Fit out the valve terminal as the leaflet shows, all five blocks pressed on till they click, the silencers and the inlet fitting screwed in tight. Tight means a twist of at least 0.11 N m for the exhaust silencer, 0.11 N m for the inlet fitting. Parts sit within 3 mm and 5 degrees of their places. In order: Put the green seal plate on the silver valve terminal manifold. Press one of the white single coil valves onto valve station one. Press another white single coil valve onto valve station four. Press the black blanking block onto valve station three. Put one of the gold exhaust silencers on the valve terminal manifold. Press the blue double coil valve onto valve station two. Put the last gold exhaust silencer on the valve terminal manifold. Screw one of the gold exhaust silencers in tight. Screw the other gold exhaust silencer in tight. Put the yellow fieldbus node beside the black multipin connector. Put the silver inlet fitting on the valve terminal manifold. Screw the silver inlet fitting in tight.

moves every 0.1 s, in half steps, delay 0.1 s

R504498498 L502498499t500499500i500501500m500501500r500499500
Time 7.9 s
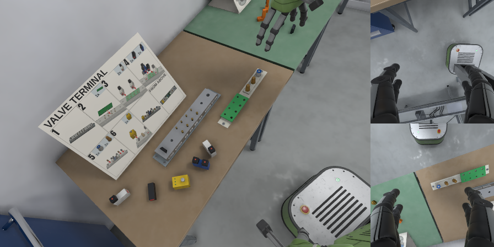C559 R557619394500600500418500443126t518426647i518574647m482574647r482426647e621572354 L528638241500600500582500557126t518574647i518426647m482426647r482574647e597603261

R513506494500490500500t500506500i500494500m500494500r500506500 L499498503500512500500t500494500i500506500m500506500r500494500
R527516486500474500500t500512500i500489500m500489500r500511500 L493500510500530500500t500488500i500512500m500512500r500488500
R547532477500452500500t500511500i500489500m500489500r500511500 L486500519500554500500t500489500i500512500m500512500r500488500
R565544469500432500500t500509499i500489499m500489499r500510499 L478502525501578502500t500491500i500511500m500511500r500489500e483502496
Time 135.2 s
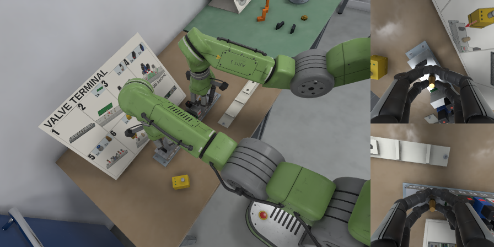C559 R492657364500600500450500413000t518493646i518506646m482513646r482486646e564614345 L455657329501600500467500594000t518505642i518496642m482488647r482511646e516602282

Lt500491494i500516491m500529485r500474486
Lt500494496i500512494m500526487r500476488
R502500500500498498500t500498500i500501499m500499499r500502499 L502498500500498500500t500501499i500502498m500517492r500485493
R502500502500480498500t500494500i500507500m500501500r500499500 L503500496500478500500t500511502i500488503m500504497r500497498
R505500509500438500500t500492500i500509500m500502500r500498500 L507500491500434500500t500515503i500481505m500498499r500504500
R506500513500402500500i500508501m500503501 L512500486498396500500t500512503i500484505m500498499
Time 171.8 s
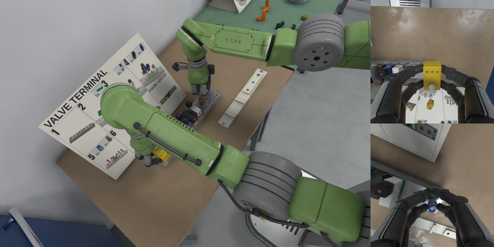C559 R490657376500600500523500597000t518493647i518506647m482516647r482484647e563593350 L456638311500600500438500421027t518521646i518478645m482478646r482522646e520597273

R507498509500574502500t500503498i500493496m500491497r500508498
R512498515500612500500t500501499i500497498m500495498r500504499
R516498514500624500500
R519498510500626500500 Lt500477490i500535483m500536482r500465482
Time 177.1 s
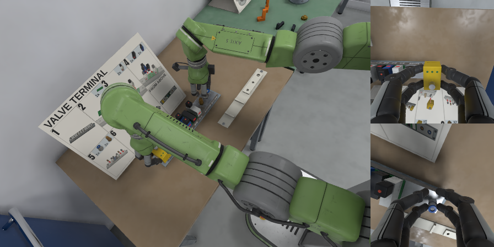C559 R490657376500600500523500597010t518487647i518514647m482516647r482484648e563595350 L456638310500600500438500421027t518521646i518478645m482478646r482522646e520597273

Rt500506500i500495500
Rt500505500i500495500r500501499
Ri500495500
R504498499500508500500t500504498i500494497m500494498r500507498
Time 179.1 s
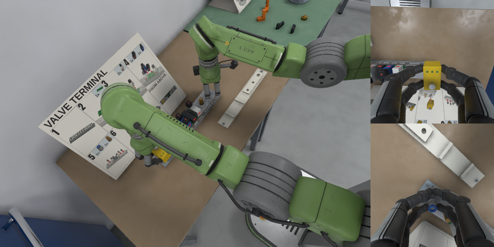C559 R499658374500600500491500400000t518495646i518508646m482515646r482485646e570609348 L456638311500600500438500421027t519521646i518478645m482478646r482522646e520597273

R492500483500626500500
R490500487500618500500 Li499535483m499535482r499465483
R493500491500576500500 Lt500478491i499534484m499534483r499466483
hold
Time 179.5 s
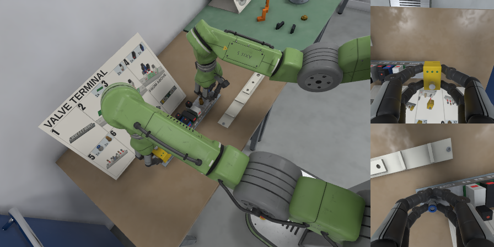C559 R497658371500600500418500443000t518495646i518508646m482515646r482485646e568612347 L456638311500600500438500421028t519521646i518478645m482478646r482522646e520597273

R502498500500506500500 Li499533485m499533484r499467484
R504498499
hold
hold
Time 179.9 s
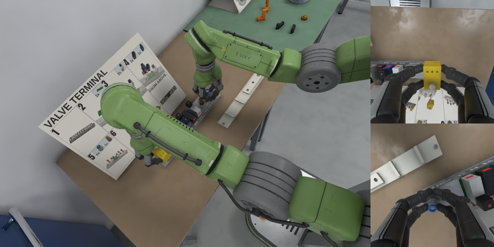C559 R496658371500600500411500455000t518495646i518508646m482515646r482485646e568612347 L456638311500600500438500421028t519521646i518478645m482478646r482522646e520597273

R502498500498496500500t500499499i500500499m500497499r500503499
R504498499498488500500t500492500i500506500m500500499r500499500
R509498505500448500500t500488500i500510501m500502500r500498500
R513500510500404500500t500490501r500498500
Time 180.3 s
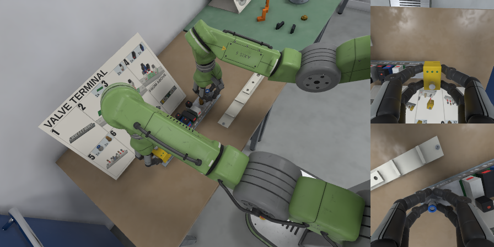C559 R497658371500600500414500449004t518490646i518510646m482516646r482484646e568612347 L456638311500600500438500421028t519521646i518478645m482478646r482522646e520597273

R514498514500380500500m500502501r500498500
R512498515500376500500r500499500
R508500515500374500500
R503498520500374502500
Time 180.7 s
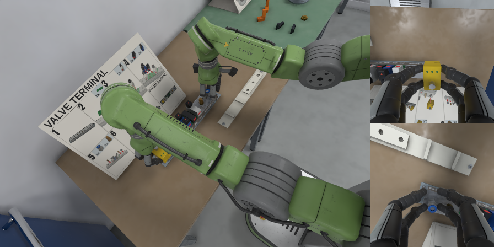C559 R499658374500600500480500402019t518483647i518518647m482518647r482482646e570610348 L456638311500600500438500421028t519521646i518478645m482478646r482522646e520597273

R498498518500374500500
R496500517502376500500
R492498513502374502500
R489498511500374502500
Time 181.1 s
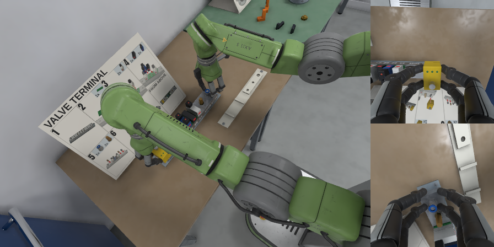C559 R498658378501600500563500423019t518483647i518518647m482518647r482482646e569606349 L456638311500600500438500421028t519521646i518478645m482478646r482522646e520597273

R485496508500374500500
R485498506500376500500
R484498500500376502500
R484498498500376502500
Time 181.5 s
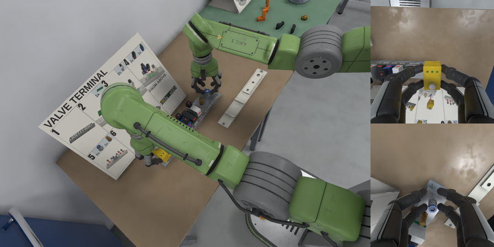C559 R494658379501600500600499500019t518483647i518518647m482518647r482482646e566601351 L456638311500600500438500421028t519521646i518478645m482478646r482522646e520597273

R485498492500374502500
R488498487500374500500
R490498485500374500500
R494500483500382500500
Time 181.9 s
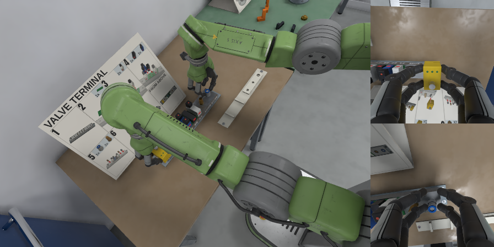C559 R491657378500600500563500578019t518483647i518518647m482518647r482484646e564597351 L456638311500600500438500421028t519521646i518478645m482478646r482522646e520597273

R498502488500424502500
R501498494500470502500
hold
hold
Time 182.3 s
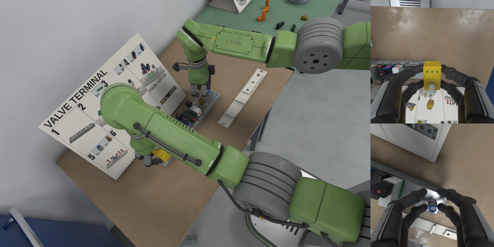C559 R490658376500600500523500597019t518483647i518518647m482518647r482482646e563595350 L456638310500600500438500421028t519521646i518478645m482478646r482522646e520597273

Rt500503500i500497500m500496500r500502501
Rt500505500i500495500m500494500r500504501
Rt500505500i500495500r500505500
Rt500505500i500495500m500499499r500506499
Rt500505500i500495500r500501499
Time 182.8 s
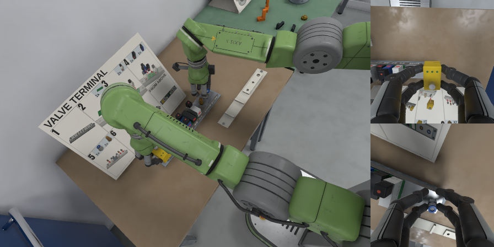C559 R490658376500600500523500597013t518486647i518515647m482515648r482484647e563595350 L456638311500600500438500421028t519521646i518478645m482478646r482522646e520597273

Rt500505500i500495500r500501499
Rt500505500i500494500
Rt500504500i500494500
Rt500504498i500494497m500492497r500508497
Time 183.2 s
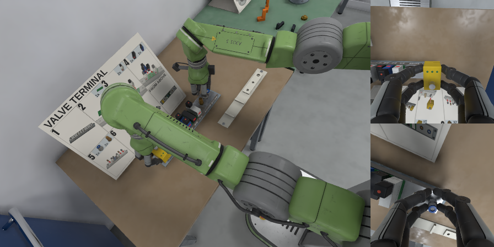C559 R490658376500600500523500597000t518493647i518508647m482516647r482484647e563595350 L456638311500600500438500421028t519521646i518478645m482478646r482522646e520597273

Rt500514491i500479487m500477489r500524489
R502498502500508500500t500509495i500487493m500484494r500516494
R505498507500548500500t500501499i500498498m500495498r500505498
R510496513500594500500i500499499m500495499
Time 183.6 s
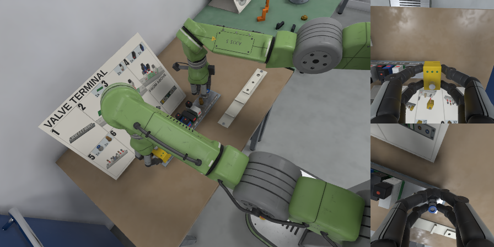C559 R490658376500600500528500596000t518495646i518506646m482515646r482486646e563595350 L456638311500600500438500421028t519521646i518478645m482478646r482522646e520597273

R514498514500620500500t500500499
R518498514500626500500t500501499
R519500510500626500500
R521498505500626500500r500506498
